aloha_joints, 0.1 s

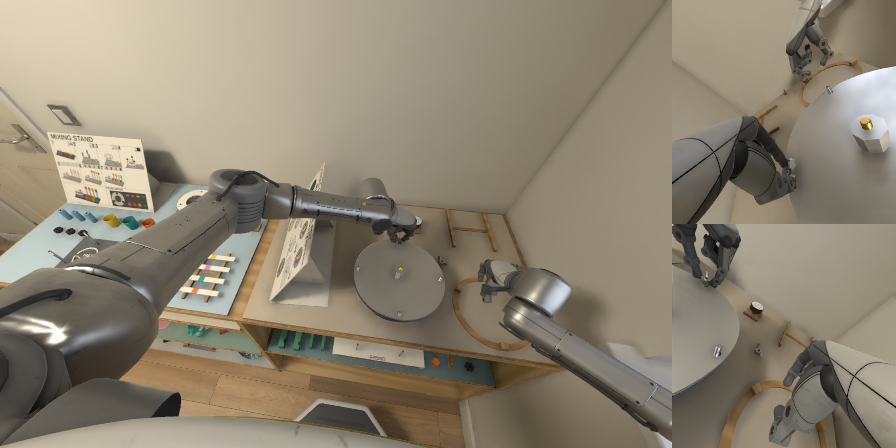R joints 7 58 -41 117 13 -59 64, 526 -363 956, 0 0 -100, 100 -9 0, 17, tips 16 28 122, 18 74 123, 7 47 80, -11 43 71. L joints 69 18 -87 75 71 -33 -4, 661 -122 970, 9 2 -100, -23 97 0, 5, tips 16 -38 134, 17 -69 136, 7 -49 67, -11 -47 60. Torso joints 933. Base. Camera 133 9 1629, 65 9 -76, 14 -99 0
[1.197, 0.315, -1.523, 1.301, 1.233, -0.569, -0.067, 0.04, 0.016, -0.038, 0.134, 0.017, -0.069, 0.136, 0.007, -0.049, 0.067, -0.011, -0.047, 0.060, 0.119, 1.018, -0.715, 2.042, 0.222, -1.036, 1.123, 0.16, 0.016, 0.028, 0.122, 0.018, 0.074, 0.123, 0.007, 0.047, 0.080, -0.011, 0.043, 0.071, 0.933, 0.000, 0.000, 0.000]

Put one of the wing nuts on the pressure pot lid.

[1.221, 0.320, -1.528, 1.297, 1.335, -0.576, -0.109, 0.05, 0.017, -0.038, 0.134, 0.017, -0.069, 0.136, 0.007, -0.048, 0.068, -0.011, -0.046, 0.060, 0.119, 1.020, -0.714, 2.044, 0.223, -1.037, 1.123, 0.16, 0.016, 0.028, 0.122, 0.018, 0.074, 0.123, 0.007, 0.047, 0.079, -0.011, 0.043, 0.070, 0.933, 0.000, 0.000, 0.001]
